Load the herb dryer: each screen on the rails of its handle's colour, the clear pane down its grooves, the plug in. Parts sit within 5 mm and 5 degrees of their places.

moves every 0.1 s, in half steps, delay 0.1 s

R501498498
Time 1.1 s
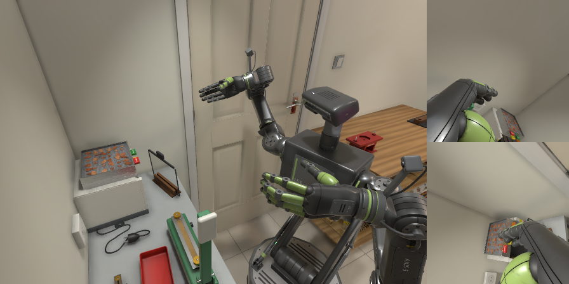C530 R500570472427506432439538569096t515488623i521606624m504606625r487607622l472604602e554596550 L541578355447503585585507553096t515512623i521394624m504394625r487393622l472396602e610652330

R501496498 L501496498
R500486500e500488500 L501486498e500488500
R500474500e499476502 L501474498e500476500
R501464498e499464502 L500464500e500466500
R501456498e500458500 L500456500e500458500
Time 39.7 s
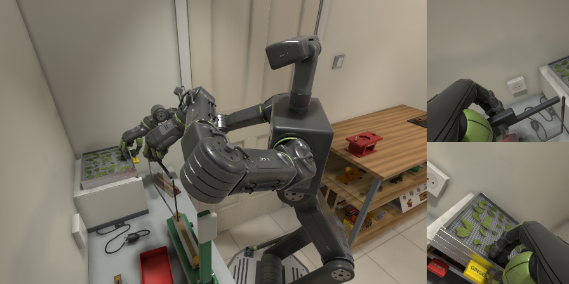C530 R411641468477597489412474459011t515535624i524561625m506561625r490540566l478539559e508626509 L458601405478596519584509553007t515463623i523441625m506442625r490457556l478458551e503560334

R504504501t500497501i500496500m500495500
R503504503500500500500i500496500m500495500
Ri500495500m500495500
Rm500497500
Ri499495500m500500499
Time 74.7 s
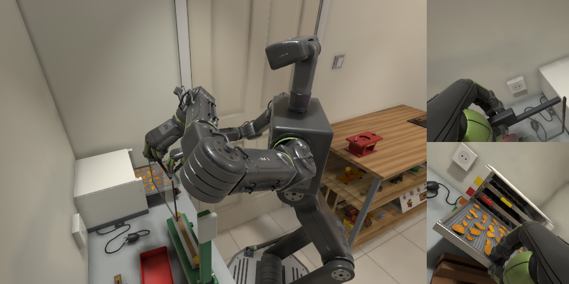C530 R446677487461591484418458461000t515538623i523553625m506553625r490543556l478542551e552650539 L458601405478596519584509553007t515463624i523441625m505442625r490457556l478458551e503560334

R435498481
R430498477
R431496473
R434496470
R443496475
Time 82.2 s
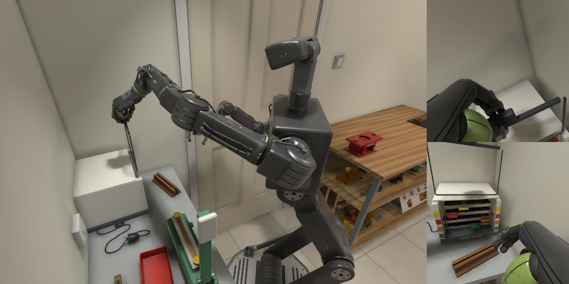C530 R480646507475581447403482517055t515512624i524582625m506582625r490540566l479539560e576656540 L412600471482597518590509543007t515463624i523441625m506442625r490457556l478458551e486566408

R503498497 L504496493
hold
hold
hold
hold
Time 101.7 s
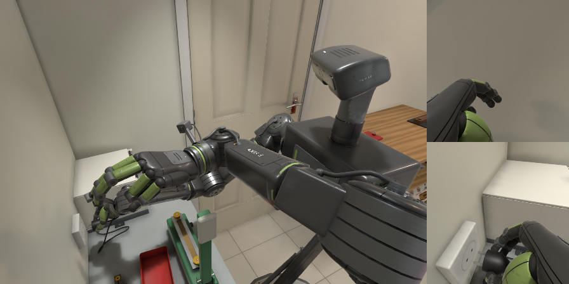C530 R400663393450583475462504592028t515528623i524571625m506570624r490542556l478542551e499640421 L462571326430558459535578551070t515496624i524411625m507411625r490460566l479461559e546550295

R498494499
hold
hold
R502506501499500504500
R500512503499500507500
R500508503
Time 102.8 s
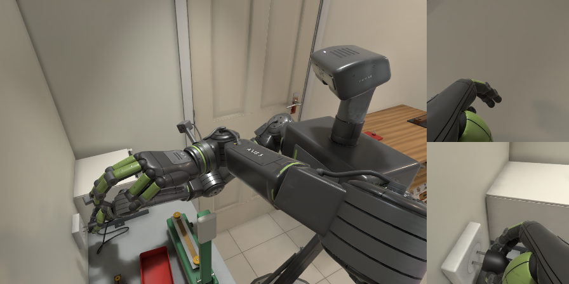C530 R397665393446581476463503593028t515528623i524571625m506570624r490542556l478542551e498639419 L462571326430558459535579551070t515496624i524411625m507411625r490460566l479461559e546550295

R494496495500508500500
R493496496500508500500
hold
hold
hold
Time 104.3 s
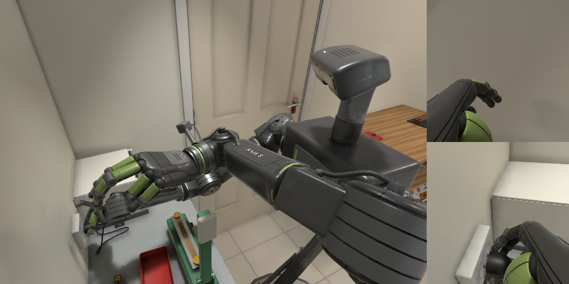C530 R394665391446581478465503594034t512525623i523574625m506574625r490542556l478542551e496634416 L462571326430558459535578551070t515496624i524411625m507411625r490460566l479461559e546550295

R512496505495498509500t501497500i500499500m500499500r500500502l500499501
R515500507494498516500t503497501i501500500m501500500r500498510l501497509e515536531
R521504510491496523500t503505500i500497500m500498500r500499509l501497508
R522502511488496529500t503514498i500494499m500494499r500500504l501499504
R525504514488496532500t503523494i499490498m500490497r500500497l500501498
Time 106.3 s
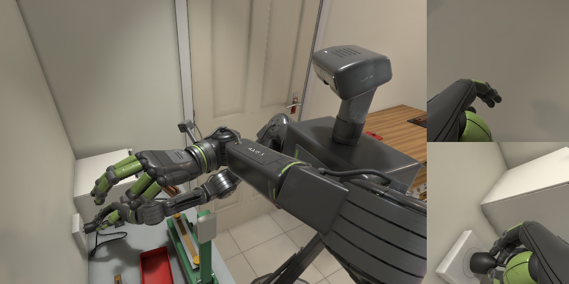C530 R399665395420547463458500591016t513531625i524566626m506559625r490540566l478539560e510654432 L462570327429558459535579551070t515496624i524411625m507411625r490460566l479461559e546551295

R477496483r500500497l501500498
R474496481
R476496482t505512497i500494499m500498499r500500498l500501498
R480496483
R488496487t506515497i500493499m500497499r500501498l500501498e492492501
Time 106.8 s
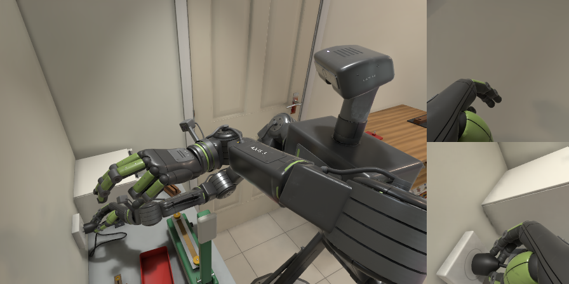C530 R398665395420547464459500591016t510531625i523566625m506559625r490540563l479540557e509653430 L463570327429558459534579551070t515496624i524411625m507411625r490460566l479461559e546551295

R499498492t506514497
R505498494t505508498i500497499m500501499r500501500l501500500
R510498498t504495499i500503499m501509500r500500502l500500502
R513496500t504487500i500506500m501514501r500499503
R514496502t503485500i499506499m500513501r500499503
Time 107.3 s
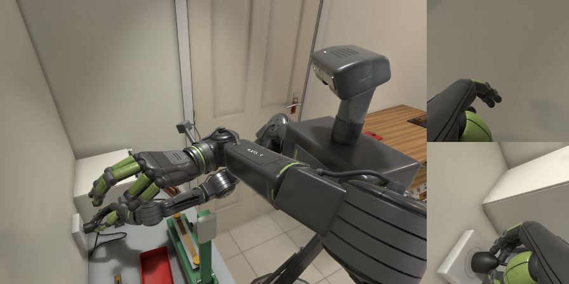C530 R399665394420547463458500591020t513532624i524569626m506564625r490541563l479540557e510655433 L462571326430558459535578551070t515496624i524411625m507411625r490460566l479461559e546551295

Rt501489500i499505499r500500503l500500501
Rt500496500i500502500
Rm500501500r500500502
Rl501499501
hold
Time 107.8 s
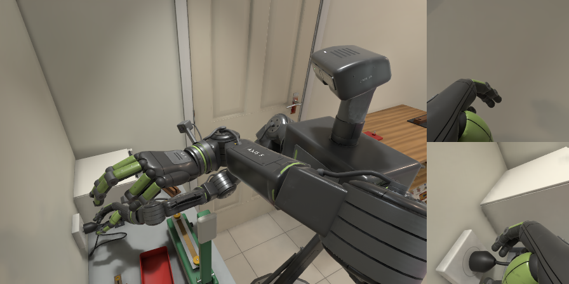C530 R401665395420547463458500591040t515519624i524575626m506574625r490540567l478540559e511655434 L462571327430558459535579551070t515496624i524411625m507411625r490460566l479461559e546551295

hold
R507494504t500505500i500494500m500495500r500500499
R509494508
Rt500505500i500494500m500495500
Rt500504500i500494500m500495500
R503496500t500504500i500494500m500495500
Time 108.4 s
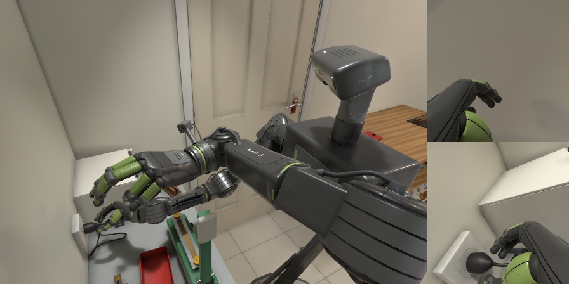C530 R402665396420547463458500591030t515524624i524568626m506569625r490540566l479539559e511656435 L462571327430558459535579551070t515496624i524411625m507411625r490460566l479461559e546551295

Rt500504500i500494500m500495500
Rt500504500i500494500m500495500
Rt500504500i500494500m500495500
Rt500504500i500494500m500495500
Rt500505500m500495500
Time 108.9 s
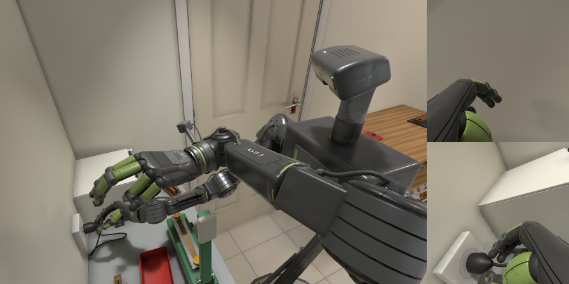C530 R402665396420547463458500591016t515530624i524559626m506561625r490540566l479539559e511656435 L462571327430558459535579551070t515496624i524411625m507411625r490460566l479461559e546551295

R500498497t500505500i500499499m500496500
R497498497t500505500
R492496494t500502499i499496499m500499499
R489496491t500507498i499493499m500497498r500500498l500500499
R485496490l500500498
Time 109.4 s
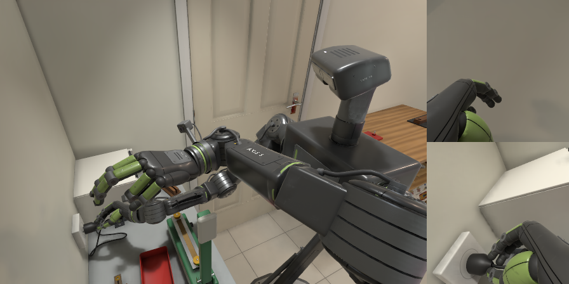C530 R401665396420547463458500591008t514534624i524557625m506557625r490540566l479539559e511655434 L462570327429558459535579551070t515496624i524411625m507411625r490460566l479461559e546551295

R480498486r500500497
R479498482
R476498479m500499500r500501498l500500499
R470498477
R465500476
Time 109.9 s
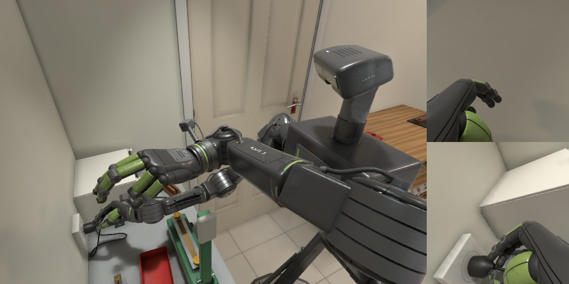C530 R399664396419547463459500591007t510533624i524556626m506554624r490541563l479539557e509653432 L463570327429558459534579551070t515496624i524411625m507411625r490460566l479461559e546551295

R468502478i499494498r500500499
R465504476l500501499
Rr500500499
R473506477
R486506480t509513498
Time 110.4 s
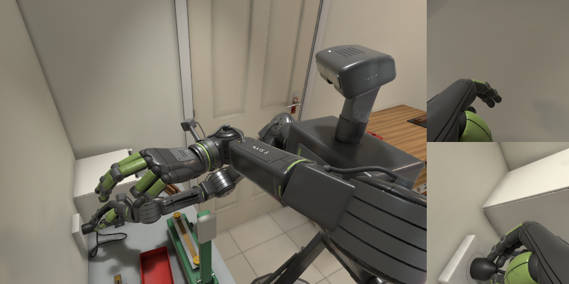C530 R397664396419547464459500591011t506529624i524555625m506554624r490541562l478540556e508652430 L464570328429557459534579551070t515496624i524411625m507411625r490460566l479461559e546551295

R497506485
R506504490t509507499i499500500m500504501r500499500l501499501e505504510
R511504493t507496500i501509500m500513501r500500502l501499502e505506512
R513502498t506489500i500516500m500519501r500499503l501499503
R513500498t504487500i500515499r500499503l500500502
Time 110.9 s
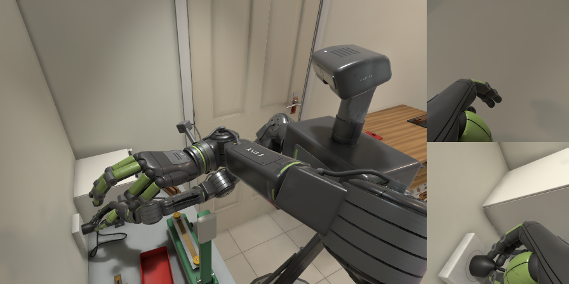C530 R399665395420547463458500591017t513530624i525562626m506562625r490541564l479539557e509654433 L462571326430558459535578551070t515496624i524411625m507411625r490460566l479461559e546551295

R510494501i498512499l500500502
Rt500496500i499504499r500499502
Ri499500500
hold
hold
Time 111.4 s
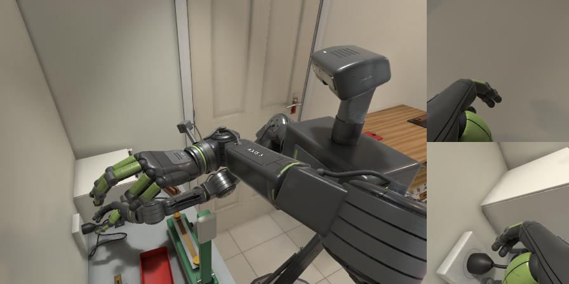C530 R400665395420547463458500591040t515519624i524575625m506574625r490540567l479539560e510655434 L462570327430558459535579551070t515496624i524411625m507411625r490460566l479461559e546551295

Rr500501499
hold
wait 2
R509490505503500497500t500490500i500510500m500510500
R516482509504500493500
R523474509505500488500
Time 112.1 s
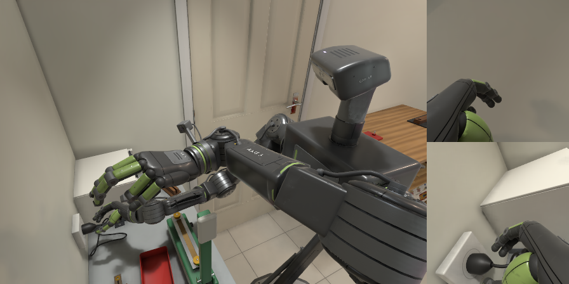C530 R402663396421549463458500591054t515512625i524581626m506581626r490541566l479539560e510655435 L462571327430558459535578551070t515496624i524411625m507411625r490460566l479461559e546551295

R525468511506500487500t500497500
R526458509508500488500m500501500
R526448506506500490500
R527442505506500490500
R529440506506502490500e482482500
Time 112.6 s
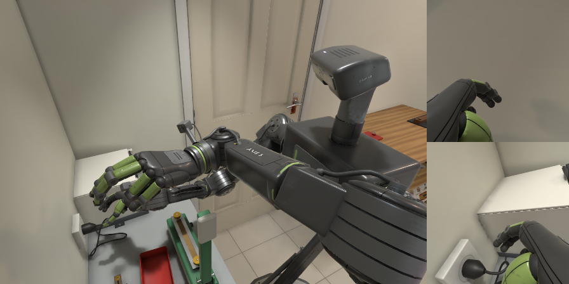C530 R408654399427559466458500591060t515509624i524584626m506584625r490541566l479539560e509654436 L462571327430558459535579551070t515496624i524411625m507411625r490460566l479461559e546551295

R527440505505502491500
R526444504505500491500
R521456503504500493500
R514470502502500494500
R508484499
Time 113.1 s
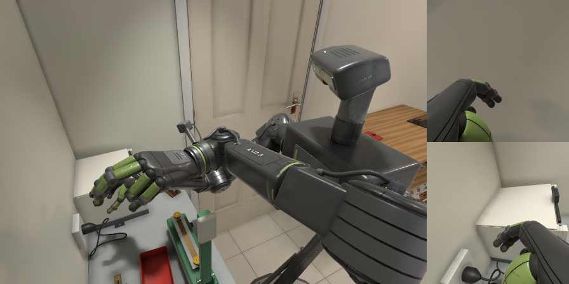C530 R414641400432566469458500591060t515509625i524584626m506584625r490541566l479539560e505650436 L462571327430558459535579551070t515496624i524411625m507411625r490460566l479461559e546550295

hold
hold
hold
hold
hold
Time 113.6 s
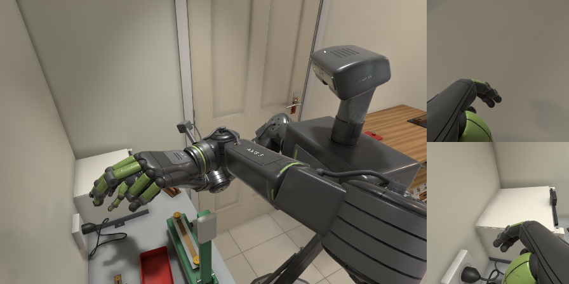C530 R415640400432567469458500591060t515509625i524584626m506584625r490541566l479539560e505649435 L462571327430558459535579551070t515496624i524411625m507411625r490460566l479461559e546550295

hold
hold
hold
hold
hold
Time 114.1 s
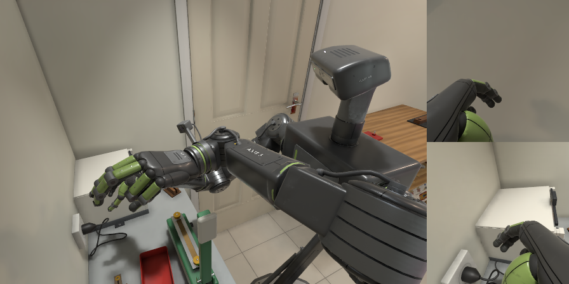C530 R415640400432567469458500591060t515509625i524584626m506584625r490541566l479539560e505649435 L462571327430558459535579551070t515496624i524411625m507411625r490460566l479461559e546550295

done
